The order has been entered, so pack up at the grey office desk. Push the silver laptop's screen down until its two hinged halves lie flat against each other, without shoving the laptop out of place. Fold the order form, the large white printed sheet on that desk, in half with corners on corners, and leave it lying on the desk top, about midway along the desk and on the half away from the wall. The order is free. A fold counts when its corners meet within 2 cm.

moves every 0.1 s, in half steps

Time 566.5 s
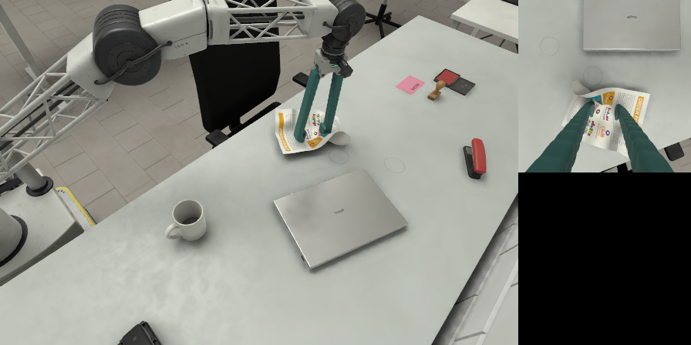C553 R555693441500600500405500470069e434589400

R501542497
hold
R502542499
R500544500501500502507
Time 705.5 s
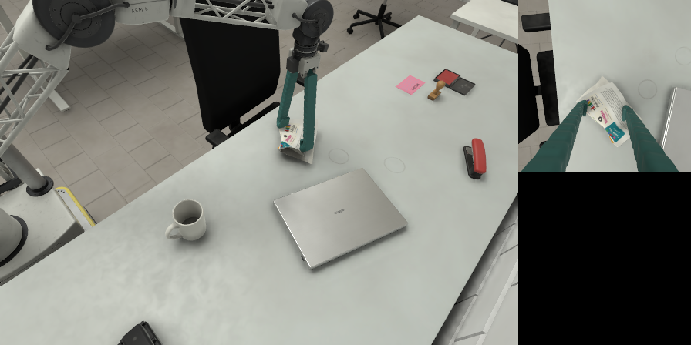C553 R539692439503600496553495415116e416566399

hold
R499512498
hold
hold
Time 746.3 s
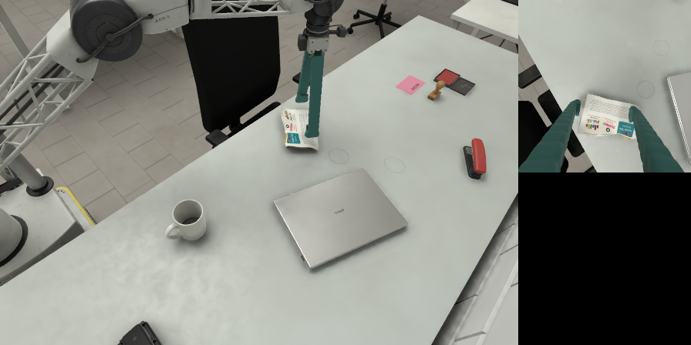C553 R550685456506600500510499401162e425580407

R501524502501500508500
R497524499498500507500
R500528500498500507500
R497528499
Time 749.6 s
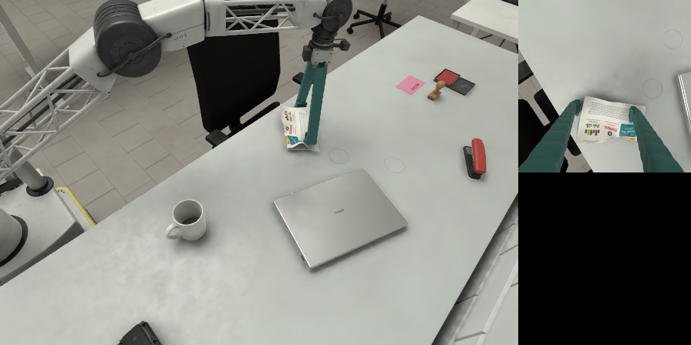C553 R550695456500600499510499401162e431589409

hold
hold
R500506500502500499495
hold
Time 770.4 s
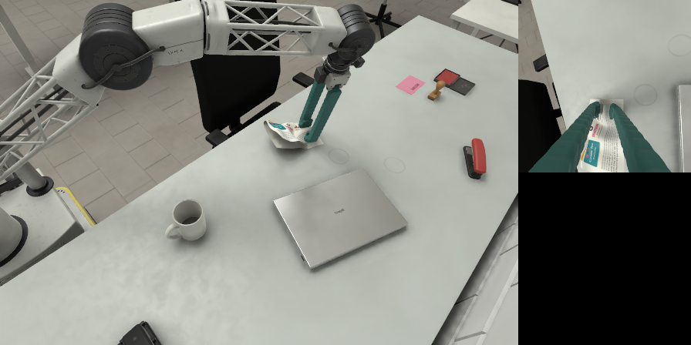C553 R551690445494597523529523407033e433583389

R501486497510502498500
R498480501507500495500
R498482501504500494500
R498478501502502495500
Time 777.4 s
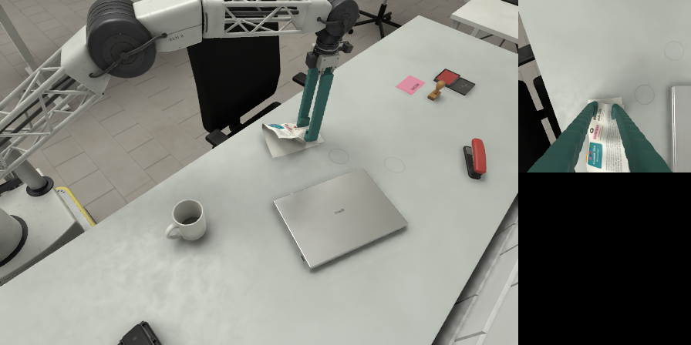C553 R551692446499600500530501405046e430585402

R499508498499500498494
hold
hold
hold
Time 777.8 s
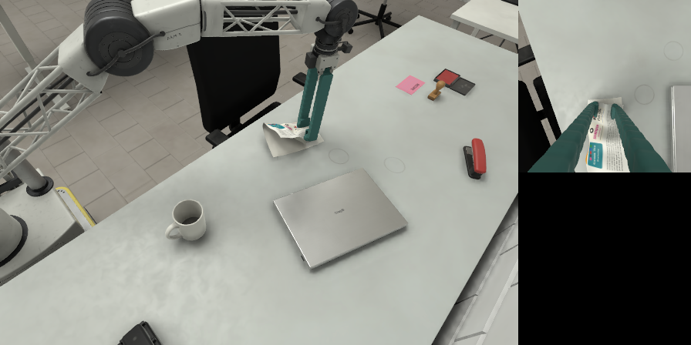C553 R551692446500600501530501405042e430584402

hold
hold
R499508498
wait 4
R499508498498500501493
R499506498
hold
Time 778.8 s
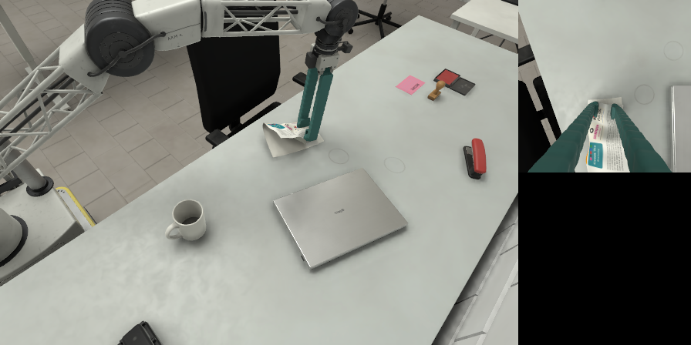C553 R551692446500600500530500405039e430584402

hold
R500508500500498500493
hold
hold
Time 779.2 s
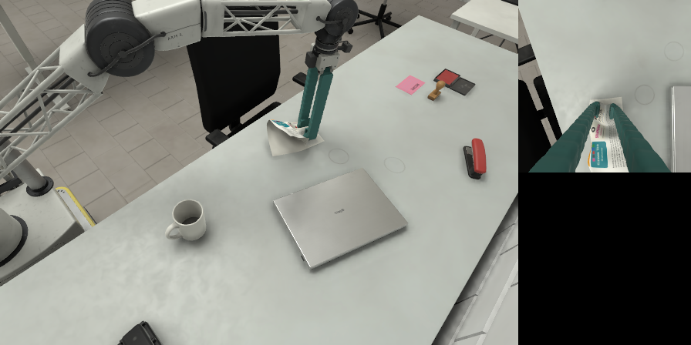C553 R551692446500600500530501405032e430585402

hold
R499508498500500500493
R501508497
hold
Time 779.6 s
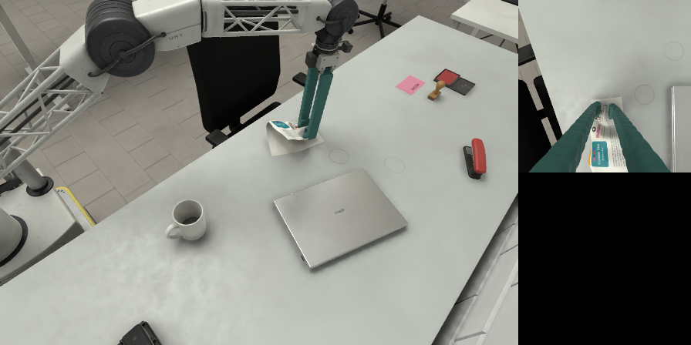C553 R551692446499600500530501405026e430585402

hold
R499508498499500498493
hold
hold
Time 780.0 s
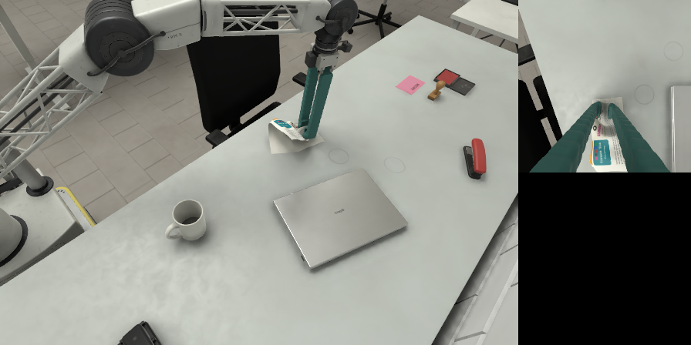C553 R551692446500600500530500405021e430584402

R501508497500500500500
hold
hold
hold
hold
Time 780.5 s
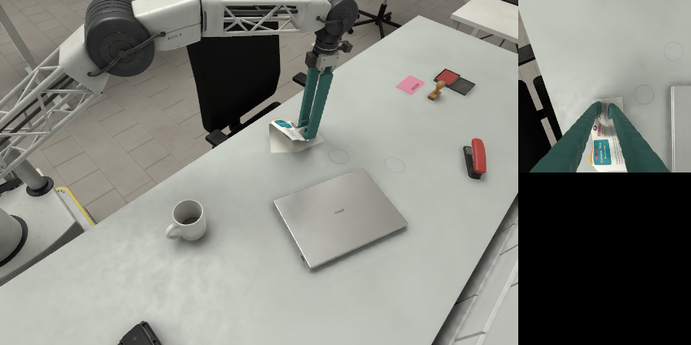C553 R551692446500600500530500405021e430584402

R500500500
hold
hold
hold
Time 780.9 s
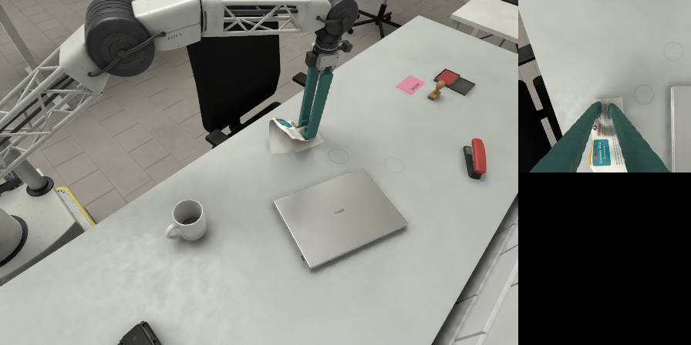C553 R551692446500600500530500405020e430584402

R500500500
hold
hold
hold
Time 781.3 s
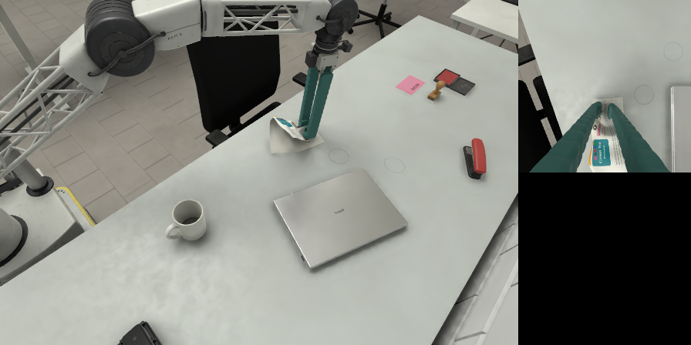C553 R551692446500600500530500405020e430584402

R500504500502500499506
R500508500503500501513
R500506500503500501500
R501506502504500501514
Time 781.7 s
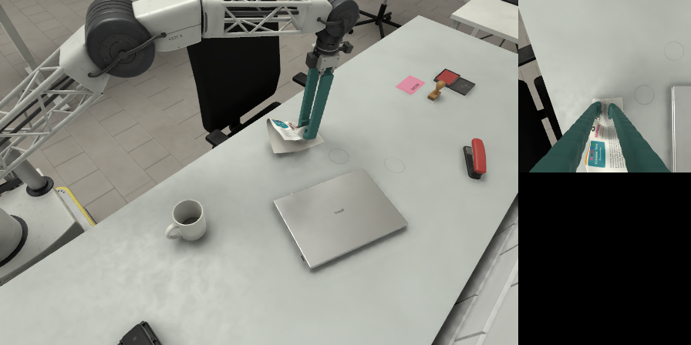C553 R551692446499600501530502405027e430585402

R499502503511500502500
R500498500517500506505
R500498500522500507500
R500496500522500507500
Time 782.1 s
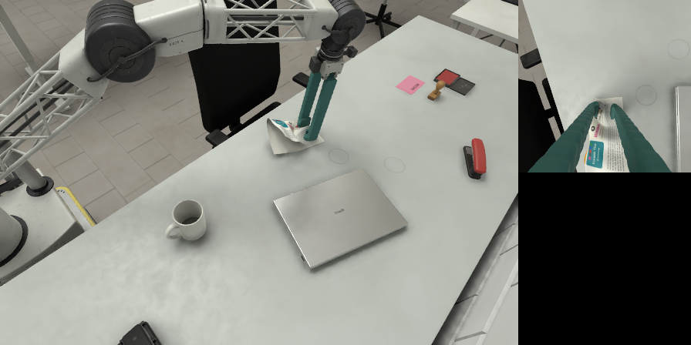C553 R551692446497600509530510405039e432584396

R500494500519500506500
R502492499515500505500
R499490498514500503500
R499488498511500502503
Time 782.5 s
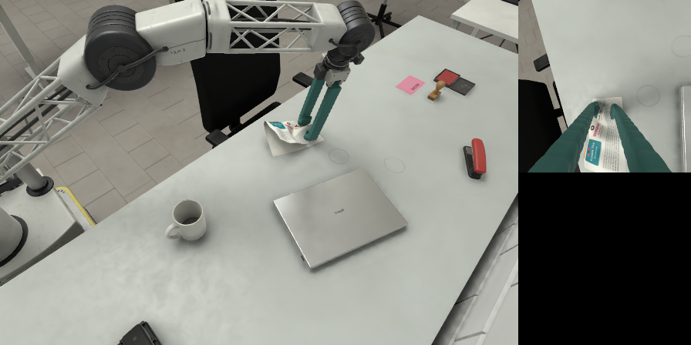C553 R551690447493597521530522407039e434585391

R499482498
R500480500503502497500
R498478501
R497474499500502494500
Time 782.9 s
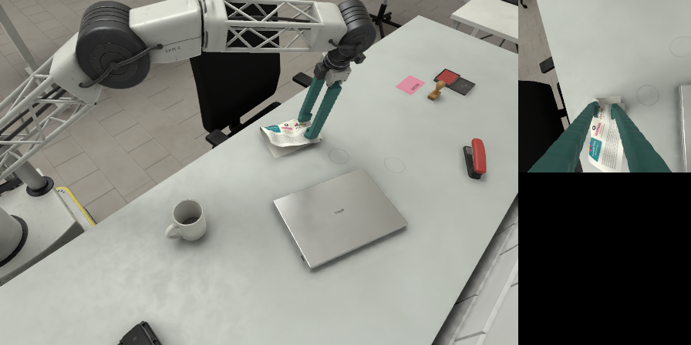C553 R551686446495597525529525408042e432581388

R497480499495500491500
R490472497492500490500
R488470496490502489500
R488472496488502490497
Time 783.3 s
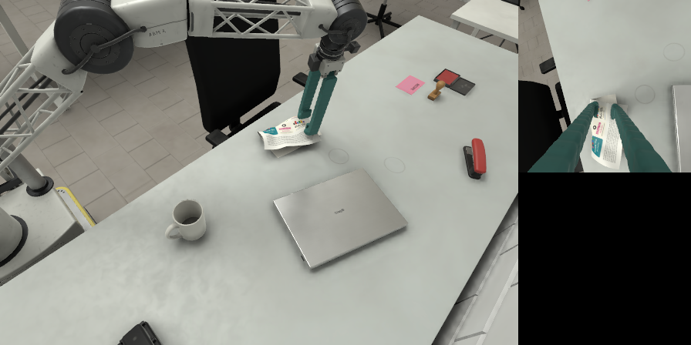C553 R550682446501598520530519406042e425573390

R484476497487500488500
R483484494488500490500
R478482493488502490500
R479484495486502492500
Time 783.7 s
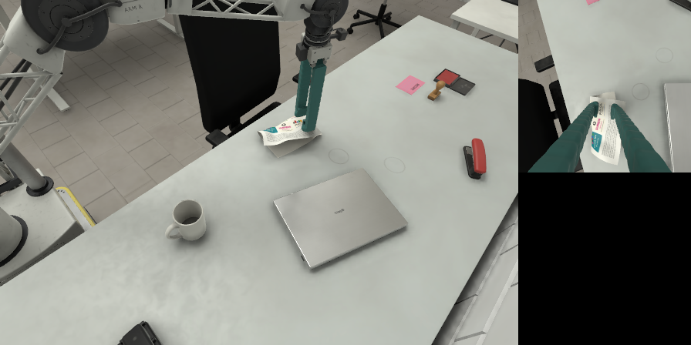C553 R546678445508599512530509405039e415563392

R479484495486500492500
R482488492486500492500
R485490495492500495500
hold
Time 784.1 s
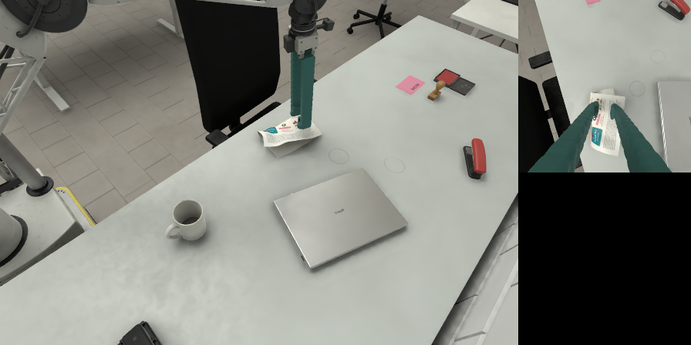C553 R542675444513599505530500405039e408557395

hold
hold
hold
hold
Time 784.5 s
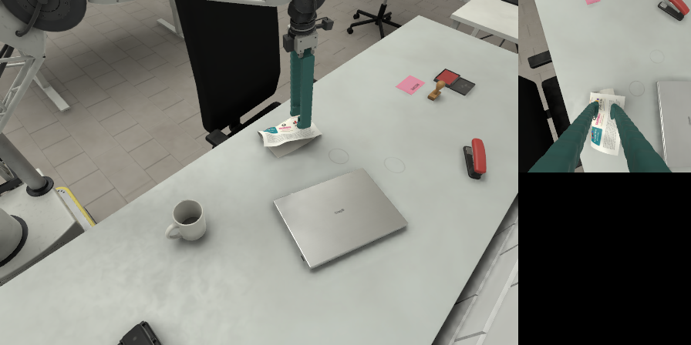C553 R542675444513599504530500405039e408557395

hold
hold
hold
R494496500498486501497
R487494500499472503500
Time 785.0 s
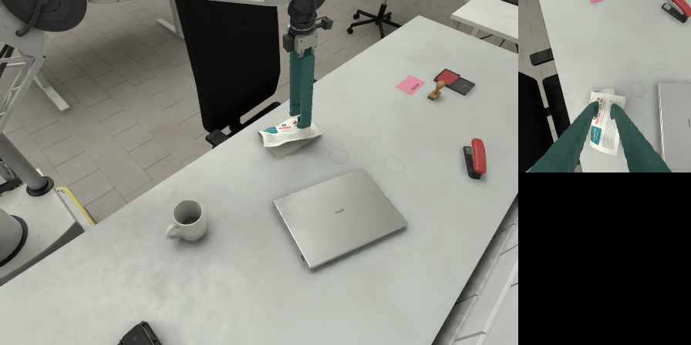C553 R542675444513599504534500406039e408557395

R483494500498464505500
R482496498498464505500
R481496501498464505500
R483494500498464505500
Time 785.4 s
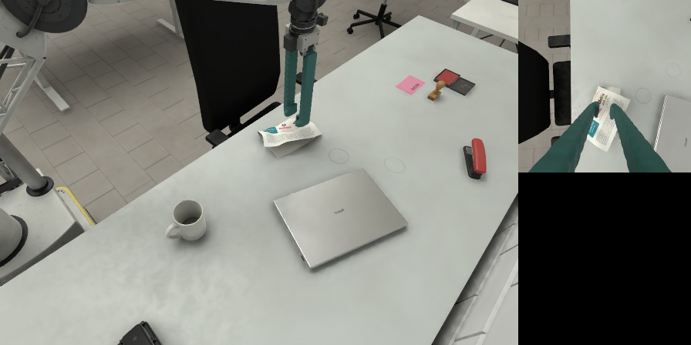C553 R538674444508600505559500419036e409557395

R483494500497464503500
R483496500497464503500
R479494501495464504500
R477500502495464504500
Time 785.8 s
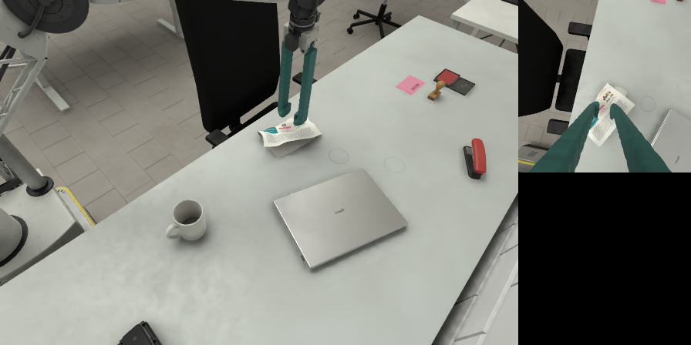C553 R534673444504600504578499438036e409557395

R475500503495464504500
R474498499497464503500
R475500501495464504500
R475498501495464504503
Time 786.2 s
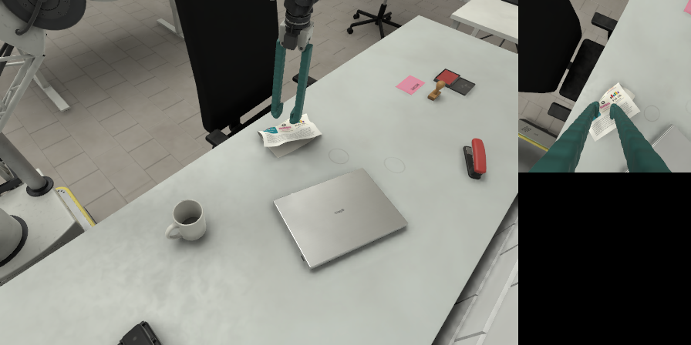C553 R529673444502600502592499460036e408557396

R475500503494464502503
R476500498496464501500
R477502500496464501500
R480508499499466503500
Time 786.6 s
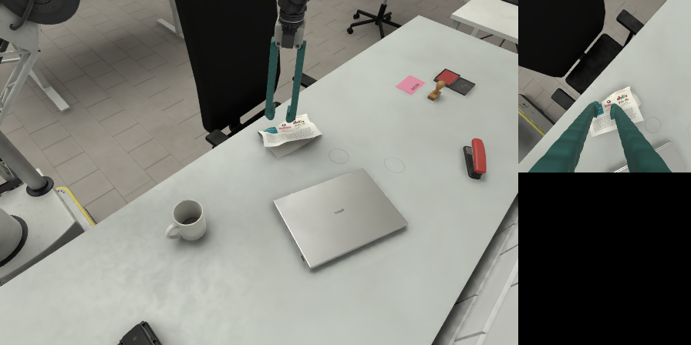C553 R524674445500600500599499485039e405555398

R479508501501464502497
R480506499500464500500
R481506501500464500500
R480508499500464500500
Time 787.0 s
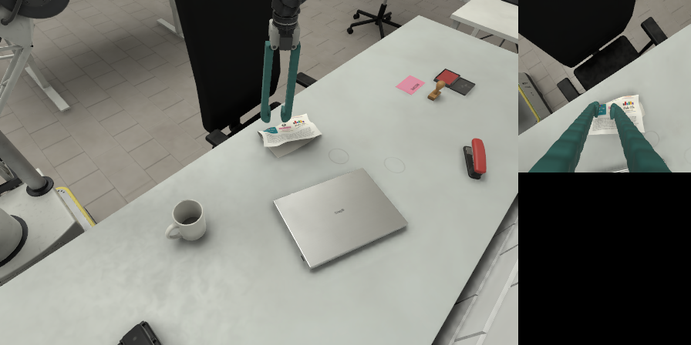C553 R521675445500600500600500508037e402552397

R480508499500464500500
R481508501500466500500
R487518500500480500500
R496530499
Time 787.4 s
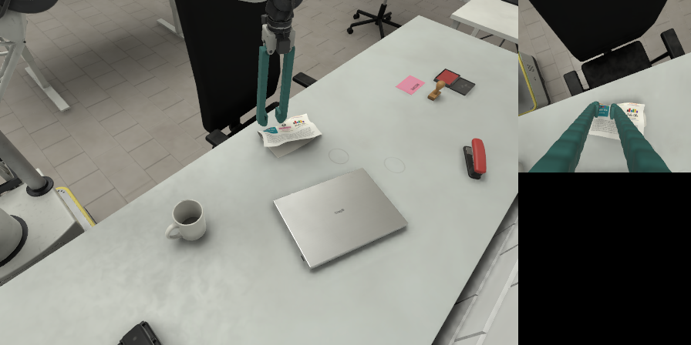C553 R517678445500600500595500530036e400550397

R500536500500500500503
R498536501
R498528501
R501520502
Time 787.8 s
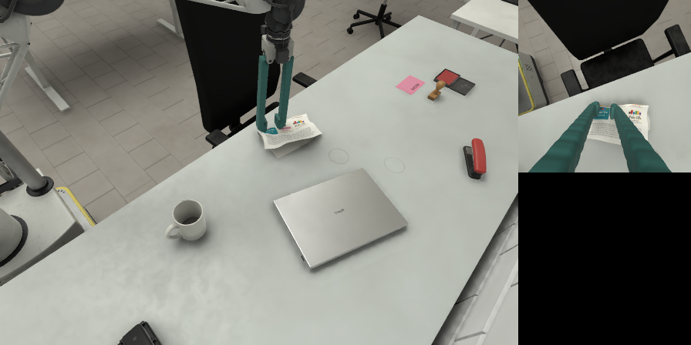C553 R517686445500600500595500530037e401551398

R500516500500500500503
R498516501
R500516500
R500514500500500500497
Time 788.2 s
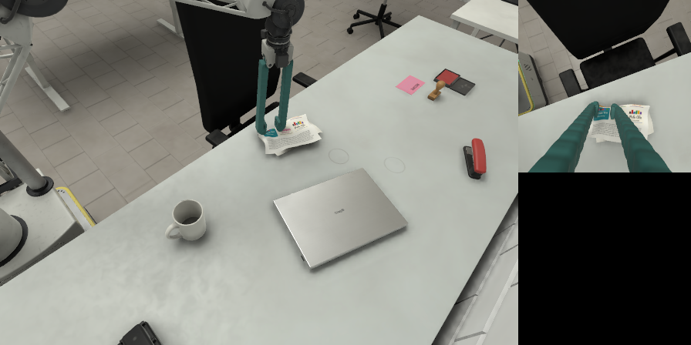C553 R517689445500600499595500530039e402552398

R500516500
R498514501
R498508501
hold
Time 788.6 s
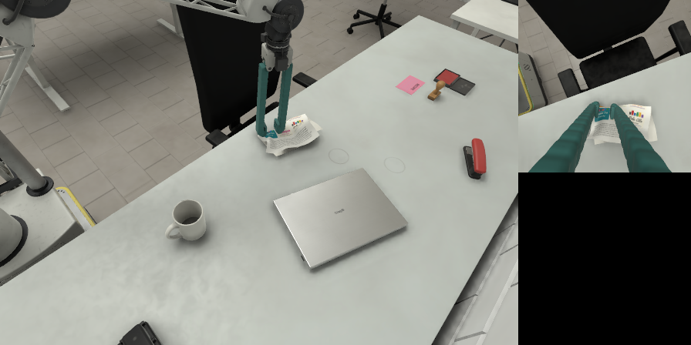C553 R517691445500600499595500530036e402552398

R499500498
hold
hold
R500502500
R500506500
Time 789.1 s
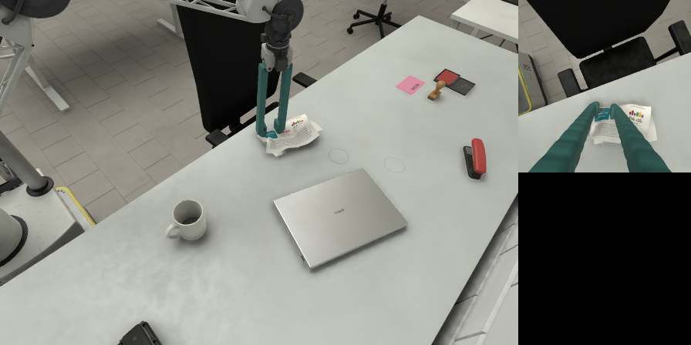C553 R517692445500600500595500530036e402552398

R500508500
R500508500
R500508500
hold
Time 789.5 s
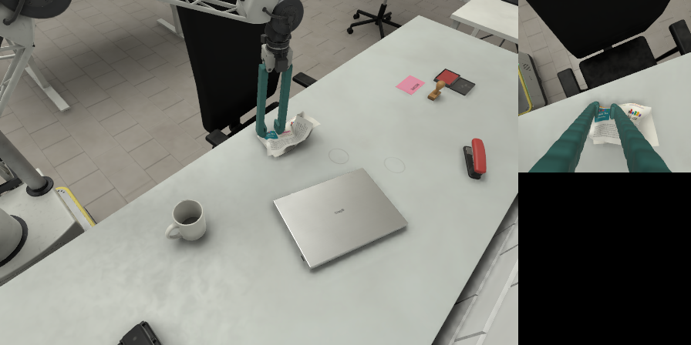C553 R517692445500600499595500530036e403553398

R499510498
hold
R500512500
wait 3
R499506498
R499502498
R499498498
R500494500
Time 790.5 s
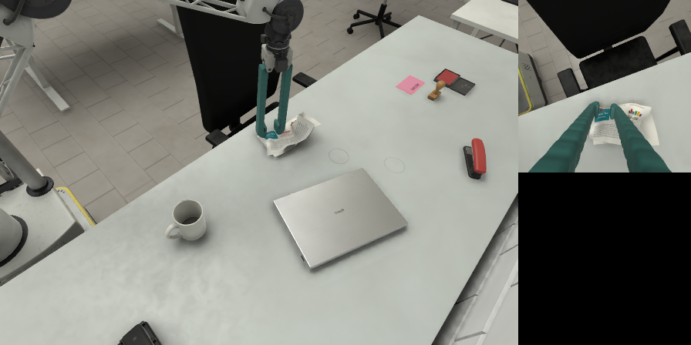C553 R517692445500600499595500530036e402553398

R500490500
R500488500
R499488498
R499488498
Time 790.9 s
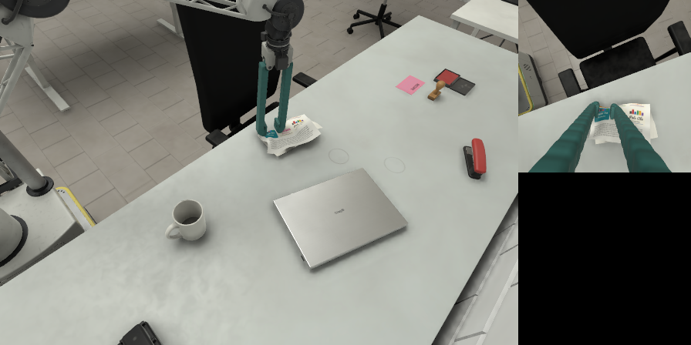C553 R517690445500600499595500530036e402552398

R500480500
R500472500
R500468500500500500503
R499468498500500500503
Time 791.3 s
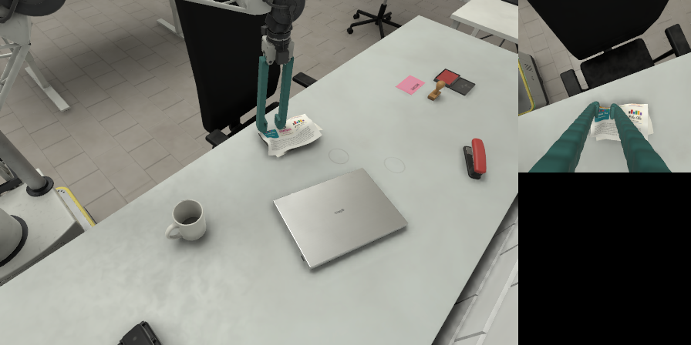C553 R517685445500600499595500530036e401551398

R500464500500500500503
R500462500500500500503
R498474501
hold
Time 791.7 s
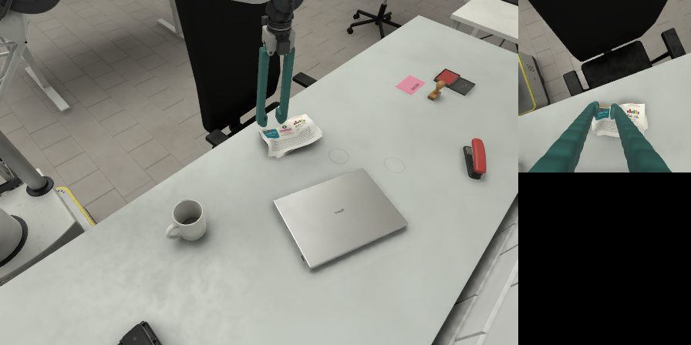C553 R517679445500600500595500530039e400550397

R500498500
hold
hold
hold
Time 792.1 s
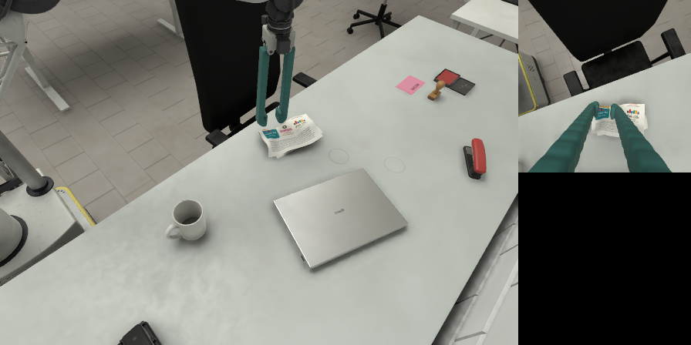C553 R517678445500600499595500530039e400550397

hold
hold
hold
hold
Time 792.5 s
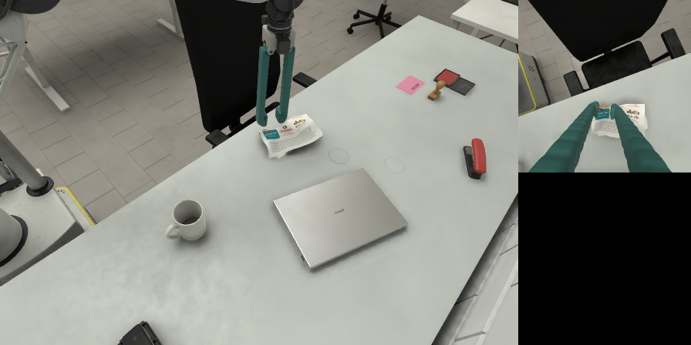C553 R517678445500600499595500530039e400550397

R510492503503512501497
R517484506503524501500
R521482505503528501500
R522482507503530501500
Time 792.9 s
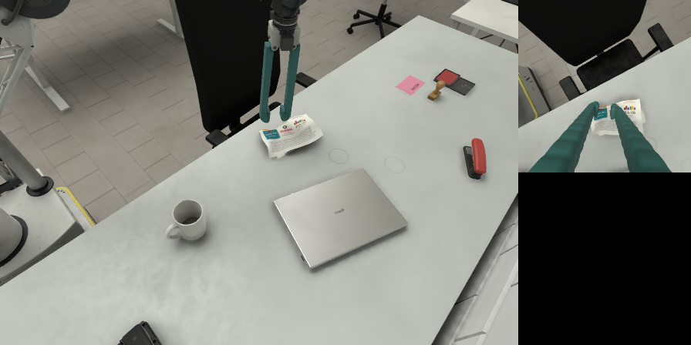C553 R520676446500600501599500517039e402552397

R524484506504530499500
R522484507504530499500
R522480507504530499500
R524484506503530501500
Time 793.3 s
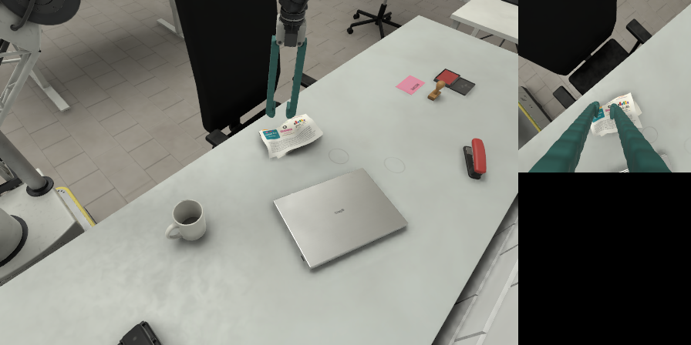C553 R526672448500600503600500492036e405555397

R529490509504530501500
R534496511504532499500
R538498512504534499500
R539498513506534498500
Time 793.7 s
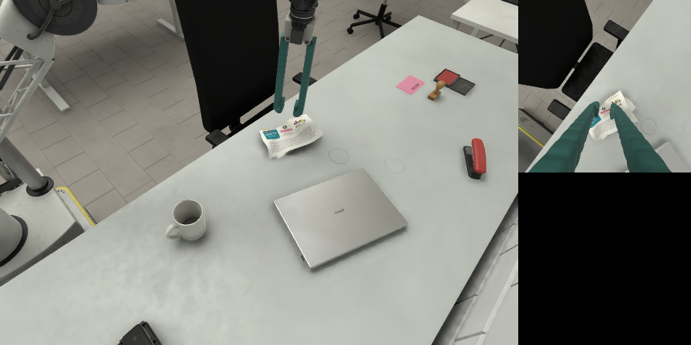C553 R533671450501600506595500469036e411560398

R541502513506534498500
R538498512505534496503
R541500513505534496503
R540500511505532496500
